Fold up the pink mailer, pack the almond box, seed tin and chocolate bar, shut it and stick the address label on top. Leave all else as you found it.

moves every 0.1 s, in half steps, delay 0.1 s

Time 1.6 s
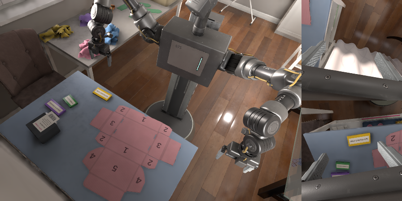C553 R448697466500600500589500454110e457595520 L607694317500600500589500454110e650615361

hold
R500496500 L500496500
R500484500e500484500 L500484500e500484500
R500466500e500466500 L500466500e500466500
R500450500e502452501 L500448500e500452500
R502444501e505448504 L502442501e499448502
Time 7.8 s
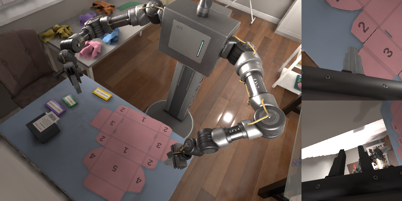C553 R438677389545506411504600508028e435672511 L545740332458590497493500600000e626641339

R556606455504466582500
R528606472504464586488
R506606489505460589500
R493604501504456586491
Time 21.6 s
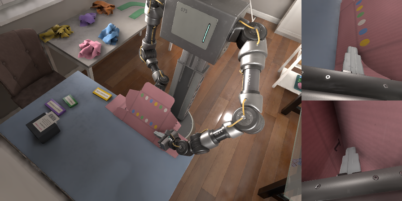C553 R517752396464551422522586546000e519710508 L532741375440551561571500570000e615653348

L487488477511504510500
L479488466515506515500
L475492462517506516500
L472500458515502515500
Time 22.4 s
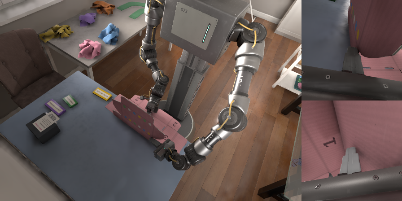C553 R517752396465551422521586546000e519710508 L524740363434532567571500570000e607667357

R535452566484494501510 L508540446483468477500
R552446595468486501509 L523534440474474464500
R556460609457480504520 L528528442471480460500
R557474618450474505500 L529520441471486457500
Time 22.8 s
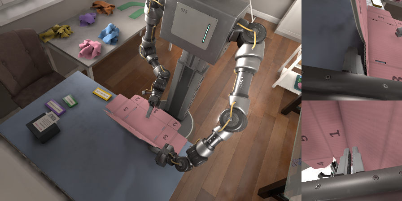C553 R523746406468543416519590538010e518710520 L525747354426545551556499583000e610667356

R555482619452472506518 L529514445472492458500
R549500621456472506500 L521506461482498470500
R537520614464472508500 L511502483491500486500
R509556586471472516500
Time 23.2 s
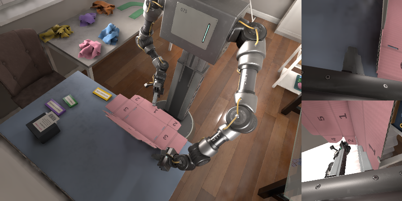C553 R533742428482514403512599512026e512706541 L530750343438570536550500586000e610654349

R481580549479476523500
R476566519488484519500
R488530505
R499506502
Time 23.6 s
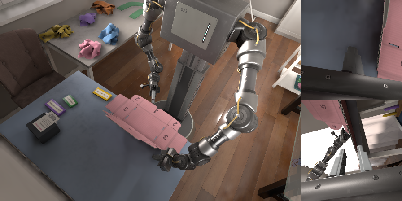C553 R532754440497497400499600497026e510705542 L530750343439571535551500586000e610654349

hold
hold
hold
R499498472500502500497
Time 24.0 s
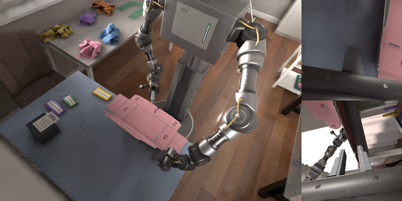C553 R532755440498497400498600497026e510705541 L530750343439571536551500586000e609654349

R498498447503504499500
R500496436
R499498450
R499498468500500500493 L500502504
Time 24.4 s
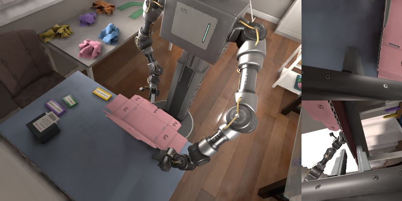C553 R531755433496498400499600498023e511707537 L530750343439571536551500586000e609654349

R497500485500500500477e495502484 L500500509500502500500
Re496500491 L501500512
R502500501501500498500 L502500513500502500500
R503496506508498493500 L510502515
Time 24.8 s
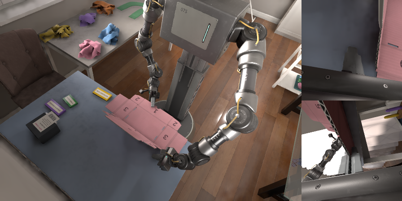C553 R531755428496498400499600499003e511707533 L530750344439571536551500586000e609654349

R506490514515496488500 L516500517500498500500
R506488519519496485500 L519500519500496500500
R506486519523496483500 L522498523500494500500
R502482510536498474500 L531500532
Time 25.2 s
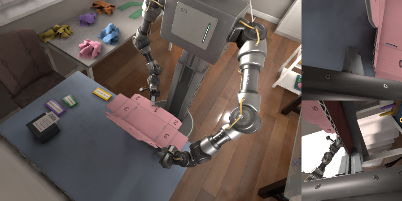C553 R532753430498507400505600507003e506705537 L533751347439571536551500586000e613653348

R498474499552498462500 L539498538500496500500
R496470491559498457500 L540494544500494500500
R493470487560498455500 L539486546500492500500
R491474484560498455500e411478460 L531476553502490501500
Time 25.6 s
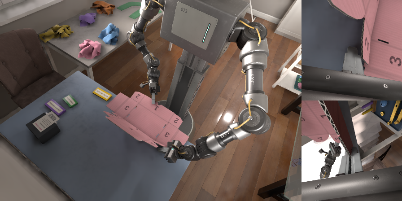C553 R532749431503536407525590535003e495701542 L539750354438571533547500588000e622651346

R490476481559498457500e398472432 L519470558502488501500
R486482479555500459500e391464411 L507472556500486500500
R485486481551500464500e394458397 L498478546500488500500
R483490482550502465500e403452379 L490484545501488498500
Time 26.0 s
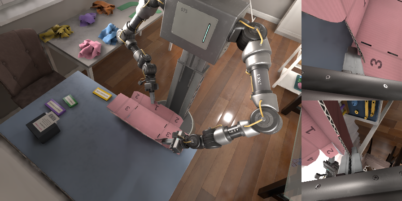C553 R531743428519565426546560565003e477696532 L544745365435571528540501592000e631649345

R482492479552502466500e418448364 L476486550503488499500
R480496478549502467500e438448370 L462488550502488501500
R483500482544500471500e459458393 L457494543500492500500
R488500489534500478500e476472426 L465498527500494500500
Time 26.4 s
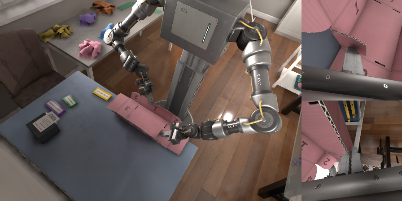C553 R527741424534579448556527578003e461687509 L540742374433571523532500595000e631650345

Re490486459
L507500495500500500500
R503500499502500496500 L532498478499504502500
L546504456500510500500
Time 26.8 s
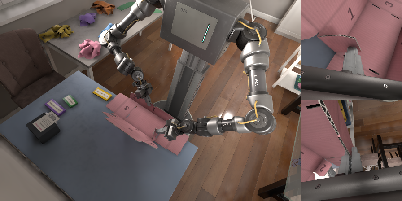C553 R525741423541582460558510581003e458683500 L536742377433571521530500595000e628652346

R503500499 L548518430500516500500
L556524437500518500500
L585526481499514497500
L607520536500512496500
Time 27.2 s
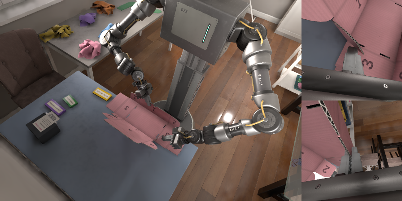C553 R526741423541582460558510581003e458683500 L545745367435571527538500592000e633649345

L614516576503514495500e578504514
L604512594504516497500
L595510602504516497500
L568506606503516499500
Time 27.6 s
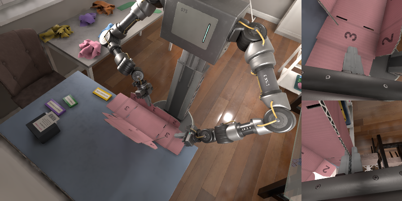C553 R526741423541582460558510581003e458683500 L565748377439572534547498588000e647649347

L516498610500520504500
L483496597496518507500
L477496556497512505500
L492498516
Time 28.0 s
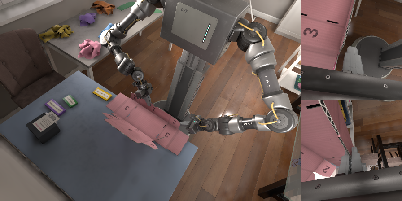C553 R526741423541582461558510581003e458683500 L572748398442571540557499582000e650653350

L499500502
hold
L499500497
L490498481
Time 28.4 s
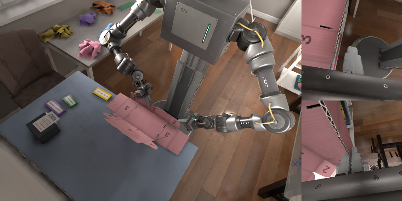C553 R526741423542582461558509581003e458683500 L571748400443571541558500581000e649654350

L478496464e481486490
L472496454
L471496456
L468496463
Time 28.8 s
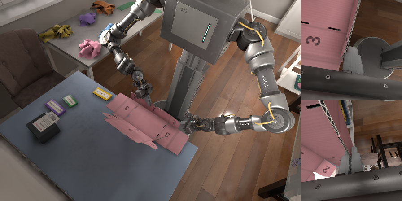C553 R526741423542582460558510581003e458683500 L568748395442571541558500581000e647652348

L460496468
L451496477
L444496482500500500500
L438496497
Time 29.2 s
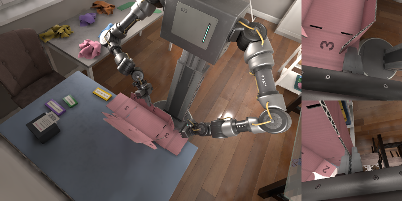C553 R526741422541582460559510580003e458683500 L561747388443571541558500581000e641651347

L436498509
L445498518
L459498521
L481500515
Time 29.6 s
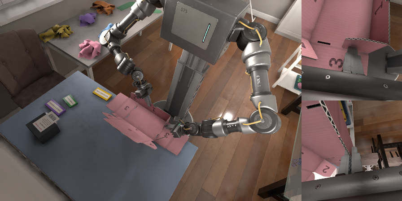C553 R526741423541582460558510581003e458683500 L549747389443571542559500581000e632653347

L495500504
L516500491
L535500480
L566502483e550482495
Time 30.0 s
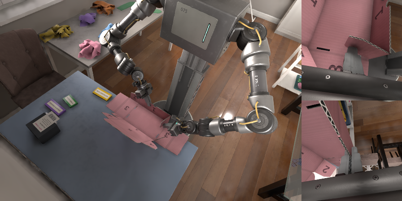C553 R526741423541582461558510581003e458683500 L547747390443571541558500581000e631654347

L587500485502498496500
L577484478510484473500
L546462461517468446528
L498444452522452428500
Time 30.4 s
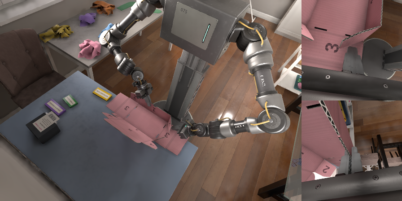C553 R526741423542582461558510581003e458683500 L561746387445573541556495583000e641649346

L465438450521440421540
L444442452515430424540
L433448451509422428540
L429464454501418433540e359454505
